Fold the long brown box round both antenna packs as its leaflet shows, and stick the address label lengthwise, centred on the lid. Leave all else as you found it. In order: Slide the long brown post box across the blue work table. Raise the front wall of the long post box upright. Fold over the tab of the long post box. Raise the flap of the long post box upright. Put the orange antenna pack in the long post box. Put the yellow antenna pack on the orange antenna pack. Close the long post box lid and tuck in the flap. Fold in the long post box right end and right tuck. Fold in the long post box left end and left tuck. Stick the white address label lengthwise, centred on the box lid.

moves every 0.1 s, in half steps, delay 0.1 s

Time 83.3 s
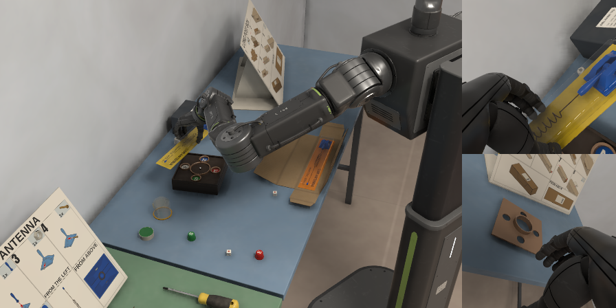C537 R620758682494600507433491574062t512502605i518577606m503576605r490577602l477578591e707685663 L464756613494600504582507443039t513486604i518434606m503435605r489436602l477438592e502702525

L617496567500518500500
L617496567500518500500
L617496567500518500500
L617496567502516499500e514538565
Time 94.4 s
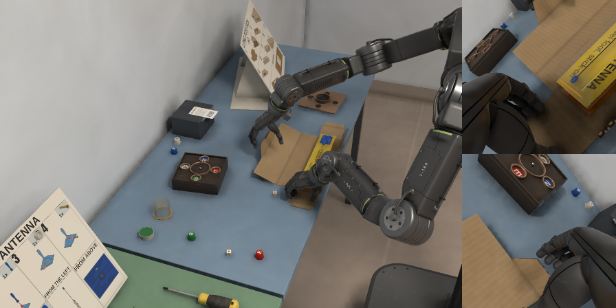C537 R524772624521598497403521512071t512497605i518581606m503581606r489582602l477581589e606712651 L548784575502600508586502449044t513489604i518433605m504432605r490431602l477430592e596733491

R502538499 Lm500500501
hold
hold
Lm499500501
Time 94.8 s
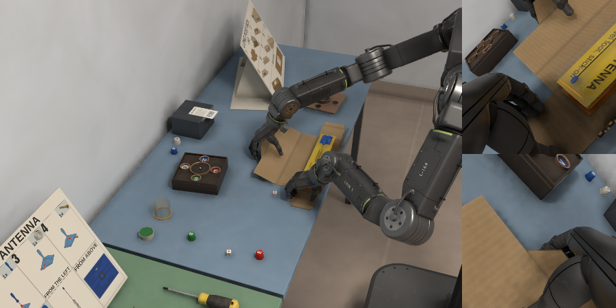C537 R524781624524597496404525515071t512497605i518581606m503581606r489582602l477581589e605714644 L548784575502600508586502449044t513489605i518433605m504432605r490431602l477430592e596733491

R504502499
R521502491e513506523
R541498484
R549486482501500502500 Lm500500501
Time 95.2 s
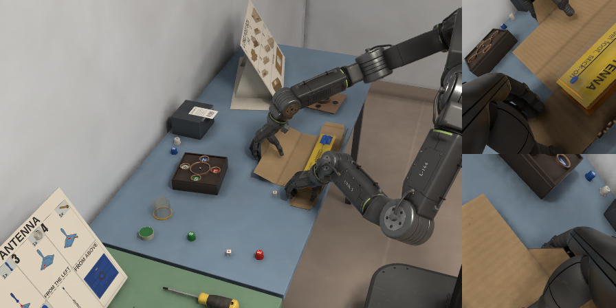C537 R525781623524597496404524515071t512497605i518581606m503581606r489582602l477581589e606714646 L548784576502600508586502449044t512489605i518433605m503432605r490431602l477430592e596733491

R549472482
R545456486501498502500
R545450483500496503500i500498500
R546446485500492507500i501496501
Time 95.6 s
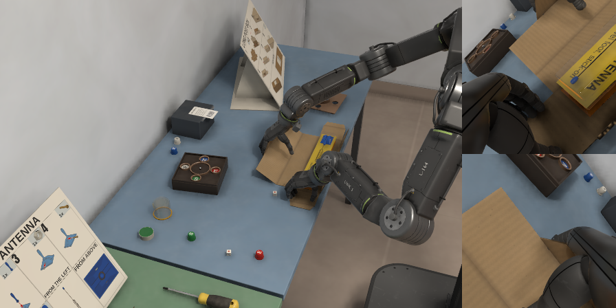C537 R533777620522597497404522515073t512497605i517585605m503581606r489582602l477581589e611716655 L548784576502600508586502449044t512489605i518433605m503432605r490431602l477430592e596732491

R549446485501490514500i501495501 Lt502497500
R552450486503486520500i501494501
R556454485502482526500e547500555
R561462484502480529500i500495501e552502556 Lt502497500
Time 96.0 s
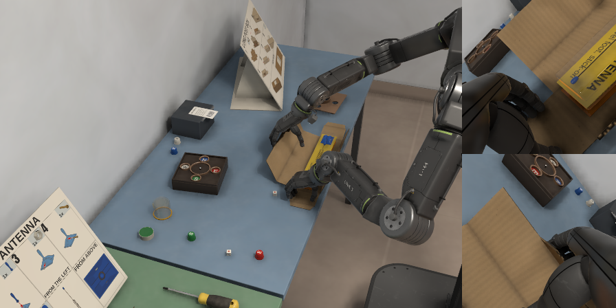C537 R540768618516599498402516511073t512497605i518584605m503581606r489582602l477581589e617716664 L548784576502600508586502449044t512489605i518433605m503432605r490431602l477430592e596732491

R567468482500480530500i500496501
R569476478501486527500i500496501
R569482475500492520500
R568488473499498508500
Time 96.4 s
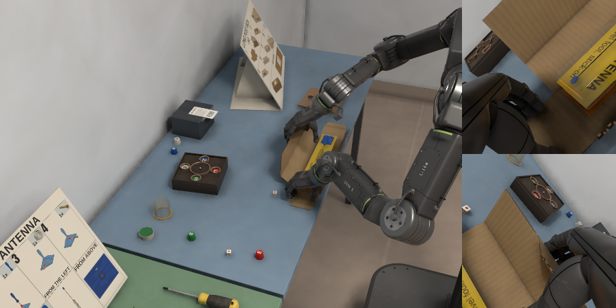C537 R550762616498600500400498500071t512497605i518581605m503581605r489582602l477581589e626718672 L548784576502600508586502449044t512489604i518433605m504432605r490431602l477430592e596733491

R567494472499502498500 Lt503497500m499500501
R565500473500504487500
R564506472500504480500e492494499
R561512468499502473500e463460508
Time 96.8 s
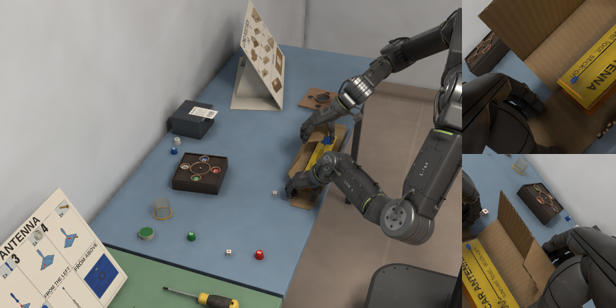C537 R563759611493600500400493500072t512497605i518582605m503581606r489582602l477581589e632721674 L548784576502600508586502448044t512489604i518433605m503432605r490431602l477430592e596733491

R557514472500502470500e443432514
R538512484500502477500e450440510
Ri500499501
R504504499
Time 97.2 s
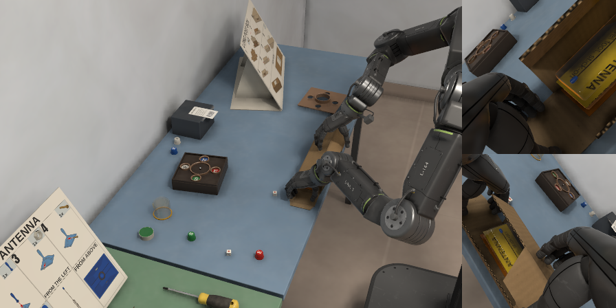C537 R573761606508600500400508502071t512497605i518579606m503581605r489582602l477581589e625713675 L548784576502600508586502448044t512489604i518433605m503432605r490431602l477430592e596732491

Ri499500500 Lm499501501
R500502500 Lt504497501
Rt501502500m500498500r500498500l499499501
R497500500500500497500i500501500m500499500
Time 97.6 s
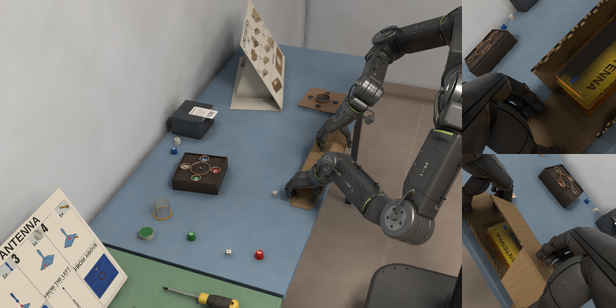C537 R574761606510600500400510502071t512497605i518580606m503581605r489582602l477581589e624711675 L548784576502600508586502448044t512489604i518433605m503432605r490431602l477430592e596732491

R494500499499500496500t501506501i500498501m500498500r500495500l500497501e487486500
R492500499501500494500t500511501i500495501m500497500e482480499
R493502498500500493500t500507501i500496500m500498500r500496500l500497501e479476499
R493502498500502493500t500507500i500496500m500498500e480478497
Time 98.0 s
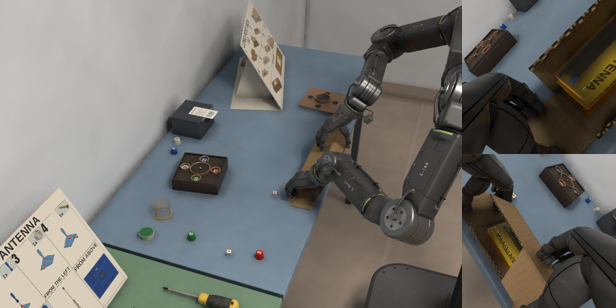C537 R574761606511599500401511502064t513503605i518579606m503579605r489577602l477578590e622709675 L548784576502600508586502448044t512489604i518433605m503432605r490431602l477430592e596732491

R494502499t500501500r500498500l500498501
R494500499501500494500t500504500i500497500m500498500r500498500e483480498 Lt505497501
R493500498501500494500t500501500i500498500m500498500r500498500l500498501e483478498 Lm500501501
R492500499501500494500t500504500i500497500m500497500r500498500e480474497
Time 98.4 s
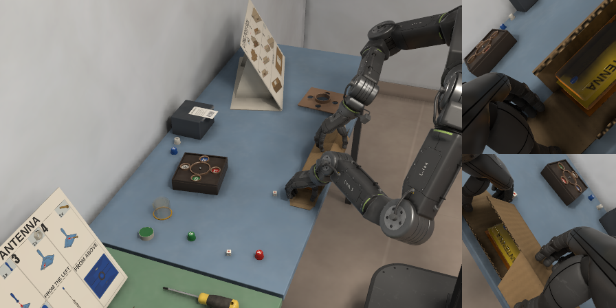C537 R573761606514599500401514502055t513509606i517575606m503577605r489575602l477577591e619706675 L548784576502600508586502448044t512489605i518433605m503432605r490431602l477430592e596732491

R493502498501500494500t500501500i500499500m500498500r500498500l500498500e483478498 Lm500502501
R493500498498500494500t500504499i500497500m500497500r500498500l500498500e485480497 Lt505497500
R493500498498500494500t500501499i500499500r500497500l500498500e485480497
R494500499500502493500t500504499i500496500m500497500r500497500l500498500e485478497
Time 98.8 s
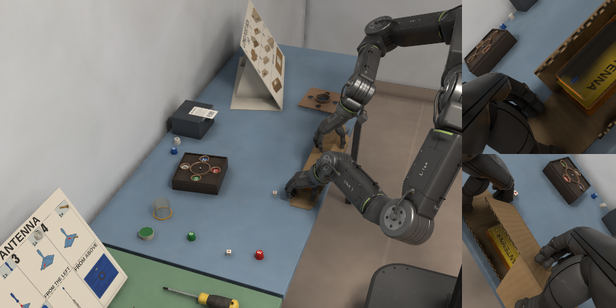C537 R572761605518598500402518502049t513512606i517573606m503574606r490572602l477573592e616702674 L548784575503600508586502448044t512489605i518433605m504432605r490431602l477430592e596732491

R494500499t500503499i500495499m500495499r500494500l500494500
R493502498501500494500t500507499i500493499m500494499r500494500l500494500e484476495
R493502498500500497500t500504499m500495499r500494500l500494500e485476497 Lm499501500
R497506500501500512500t500508499i500493500m500494500r500494500l500495500e487474500
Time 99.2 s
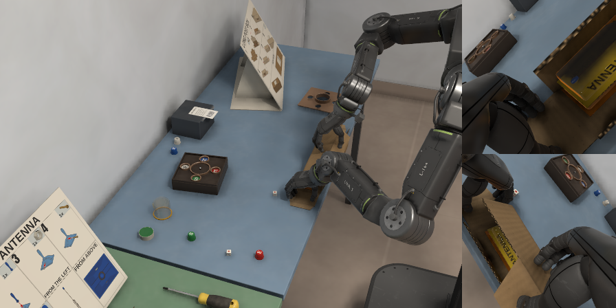C537 R571761605521598499402521503040t513516604i517568605m503569605r490567602l477568592e614699674 L548784575502600508586502448044t513489605i518433605m504432605r490431602l477430592e596732491

R504510499502500529500t500503500i501495500l500496500e502492506
R509514498502500542500t500504499m500496500r500496500l500496500e514514509
R512516499501500547500t500505499i500495499m500497500r500496500l500496500e523532507
R510518497502500549500i500495499m500497500e526544505 Lm499502501
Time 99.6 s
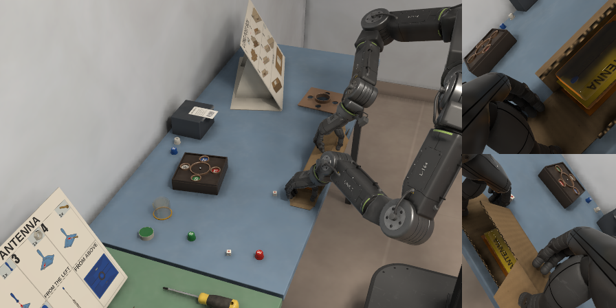C537 R571762605508600500400508503032t513519604i518564605m503563605r490561602l477562592e613697674 L548784575503600508586502448044t513489605i518433605m504432605r490431602l477430592e596732491

R509520498502500549500r500497500l500497500e528548501
R506522498502500549500t500504500m500498500e529552498
R503524500500500550500t501505500r500498500e539562498
R498526501500500550500m500498500l500499500e555576496
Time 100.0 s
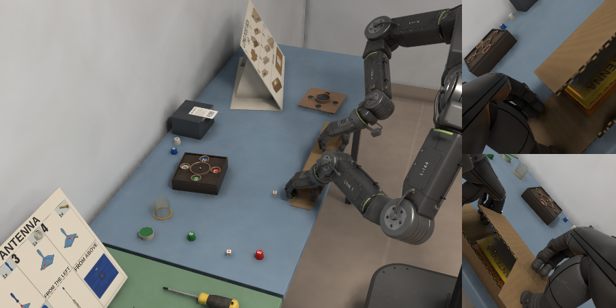C537 R572765605479598501402479503026t512521604i518559604m503560605r490557602l477559592e618704675 L548784575502600508586502448044t513489605i518433605m503432605r490431602l477430592e596732491

R497526502501500547500i500498500l500498500e565580496 Lt504497500
R497520502503500533500r500499500e551558494
R497512502t501505499i500497500m500498500r500498500l500498500
hold
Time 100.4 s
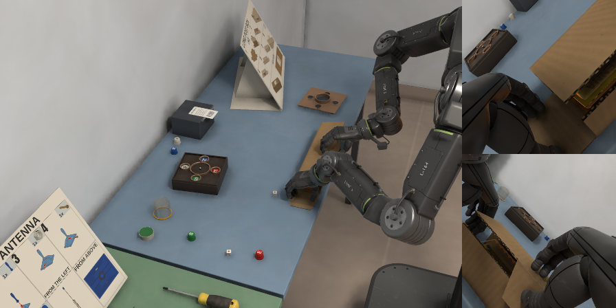C537 R571768605456590501410456503024t512522604i518559605m503559605r490556602l477557592e627716674 L548784575502600508586502448044t513489604i518433605m503432605r490431602l477430592e596732491

hold
Rl500499500
hold
R494502502499500498500
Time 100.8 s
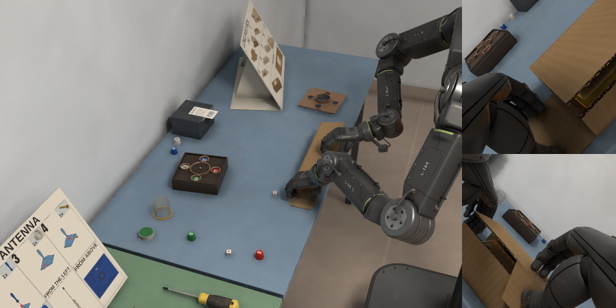C537 R571769605452588502412452502023t512522604i518558605m503559605r490554602l477556592e628717674 L548784575502600508586502448044t513489604i518433605m503432605r490431602l477430592e596732491

R490498503498498491500e505498506
R484494505499496483500e508496511
R485494507501496484500e507498510 Lm500503500
R490498503500498490500
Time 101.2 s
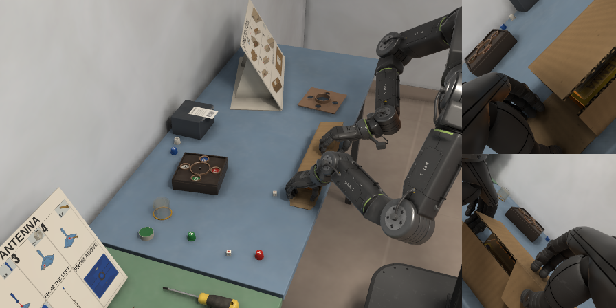C537 R570768605457590501410457501023t513522604i518558605m503558605r490554602l477555592e628717675 L548784575502600508586502448044t513489604i518433605m503432605r490431602l477430592e596732491

Lt504498500
Rt500506499i500497500m500498500r500499500l500499500
Lm500503501
R497502500501500502500
R498508501500500510500e518518497
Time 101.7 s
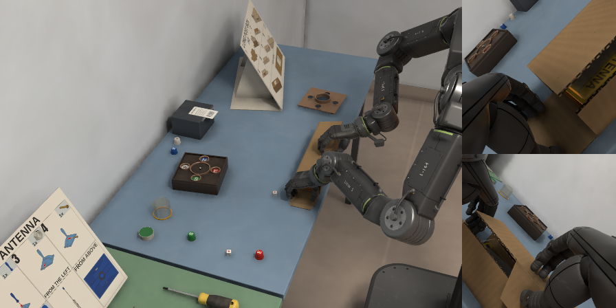C537 R569768606460591501409460501023t513522604i518558605m503558605r490553602l477554592e629716675 L548784575502600508586502448044t513489604i518433605m503432605r490431602l477430592e596733491

R500514500500500520500e537534492 Lt503497501
R502518499499500526500e550546490
R504518499501500527500e552548486
R502518499501500527500t501505499e546544485
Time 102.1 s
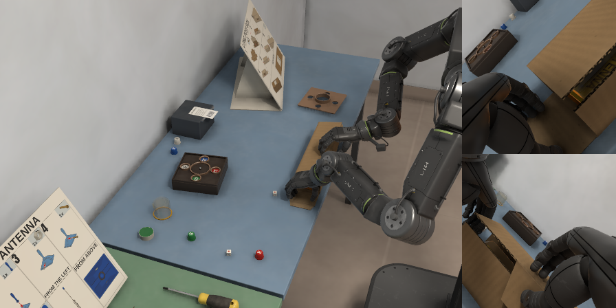C537 R569769605450586500414450501023t512522604i518557605m503558605r490553602l477554592e634721675 L548784575502600508586502449044t513489604i518433605m503432605r490431602l477430592e596732491

R500518500502500526500t501503500i500499500e539536485
R498516501501500524500t501502500e533532485
R500516500501500524500t501501500i500501500m500499500e532528483
R498516501501500527500m500501500e535532481
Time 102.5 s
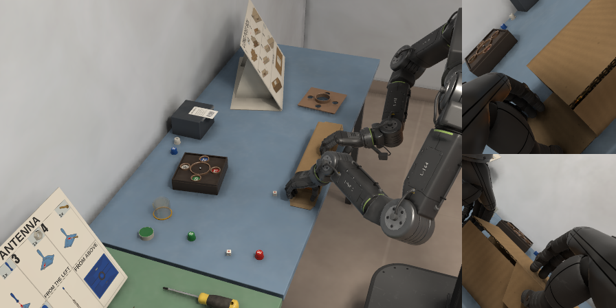C537 R570771605437578501422437501022t512522604i518557605m503557605r490553602l477554592e641727672 L548784575502600508586502449044t513489604i518433605m503432605r490431602l477430592e596732491

R497516500500500530500t501500500e536532475
R497516500500500533500t501500500e529532473 Lt502498501
R496516501500500530500m500499500e524528472
R496514501501500522500t500504500i500498500 Lm500504500
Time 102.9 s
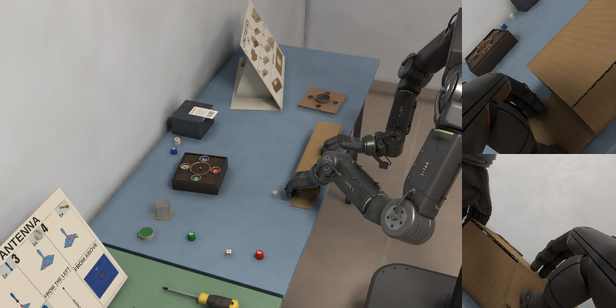C537 R570773605424565501435424500025t513521604i518558605m503558605r489555603l477554592e647732669 L548784575502600508586502449043t513488605i518433605m503432606r490431602l477430592e596732491

Rt500507498i500497499m500498499
Ri500496499m500497499r500497499 Lm501504500
Lt502500500
Rt500507499 Lt501500500
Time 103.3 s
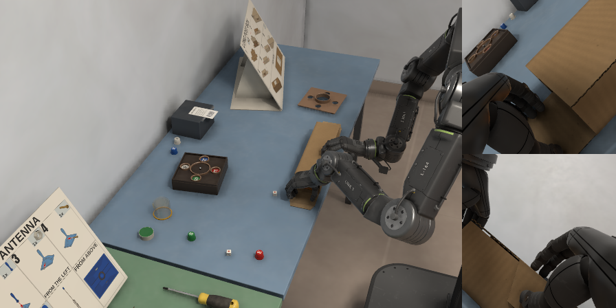C537 R570773605420560501440420500025t513521604i518558605m503559605r489556603l477554592e649735667 L548784575502600508586502449042t513488605i518433605m503433605r490431602l477430592e596732491

R496504501
R508494497e517506499 Lt501500500
R520480497499502498500e535508503
R521472511499502488500t500504499i500498499m500498499r501499499l500502500 Lt501500500m500501500
R514468532498504474500t500496500i500502500m500502500r500504500l500505500
R504468552498504464500t499490501i500507501m500506501r500509500l500509500
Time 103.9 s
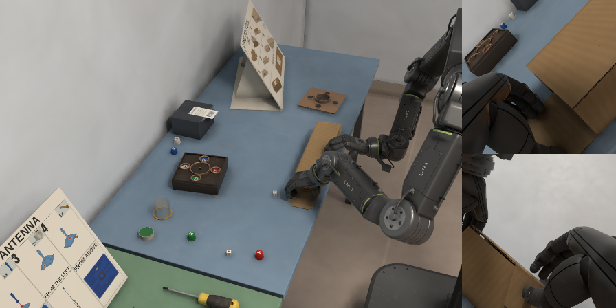C537 R572771605421562501438421501016t513527603i518555604m503556605r489553602l477555592e653735668 L548784575503600508586502449043t513489604i518433605m504434605r490431602l477430592e596733491

R500470560498504458500t499492501i500504501m500504501r500506500l500506500 Lt500500501m500500501
R497470562497504457500t500491501i500507501m500507501r500508500l500508500
R497470562498504454500t500497500i500502500m500502500r500502500l500503500
R497468562498504454500t500493500i500507500m500506500r500507500l500507500
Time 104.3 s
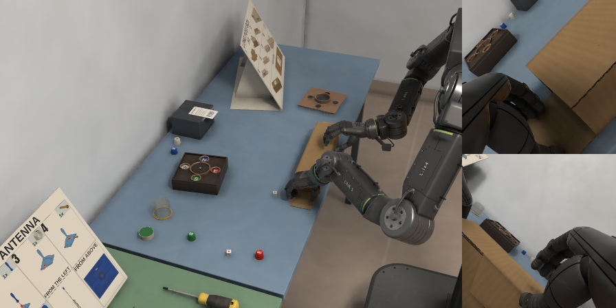C537 R573766615438578502422438503031t512518604i518561605m503561606r490562602l477563592e655728677 L548784575503600508586502449043t513489604i518433605m503434605r490431602l477430592e596732491

R497470562498504454500t500498500i500501500m500501500r500501500l500501500e484434552 Lm500499501
R496470564498504454500t500493500i500506500m500506500r500506500l500505500
R498472560497504457500i500505500m500505500r500505500l500504500
R499480541499504468500t500495500 Lm501498501
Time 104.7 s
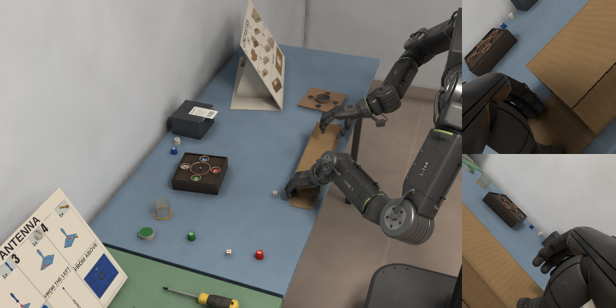C537 R574762625458591502409458506040t512513604i518565605m503565606r489566602l477568592e653717686 L548784576503600508586502449043t513489605i518433605m503434605r490431602l477430592e596732491

R500490520l500502500
hold
hold
Lt500501500m501497501
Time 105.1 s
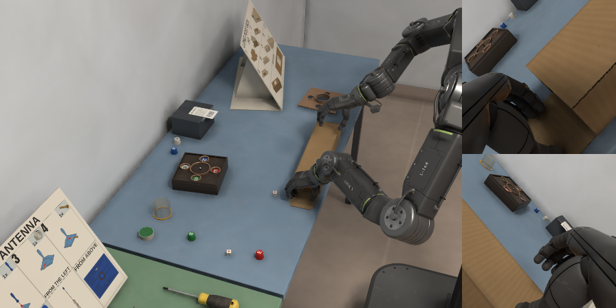C537 R574759631475597502404475508050t512508604i518570605m503570606r489571602l477572592e652711690 L548784575503600508586502449043t513489605i518433605m503434605r490431602l477430592e596732491

hold
hold
Lt499501500
R499502498 Lm500496502
hold
Lt499501501
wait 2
Ri499501500 Lm500495502
R497500500t500496501i498506501m500491496r500495499l500499500
Rt500489500i497512500m501474483r501478490l502485499
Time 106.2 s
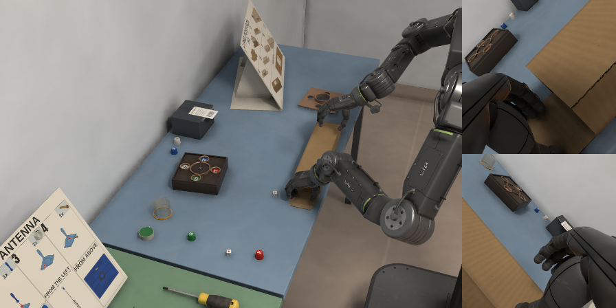C537 R574759631475597502404475508050t512508604i518571605m503570606r489571602l477572592e652712689 L548784575502600508586502449043t513489604i518433605m503433605r490431602l477430592e596733491

Rt500484499i496515498m502469468r502464471l505467488
Rt501486498i497512497m502477465r502470459l506462468
Ri498507498r502485467l503477461 Lm501494502
Rt500496499r501497484l501493472 Lt499502501
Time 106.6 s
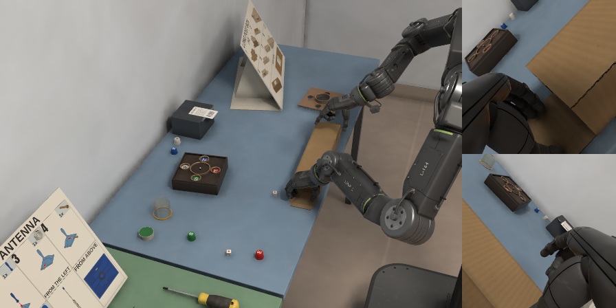C537 R574759631475597502404475508058t513492604i513587604m505537571r491534568l482534572e652712689 L548784576502600508586502449043t513488604i518433605m503433605r490431602l477430592e596733491

Rm500499495l500500489
Rm500500496r500501496l500501496
Rr500501496 Lt499503500
Lm501494501
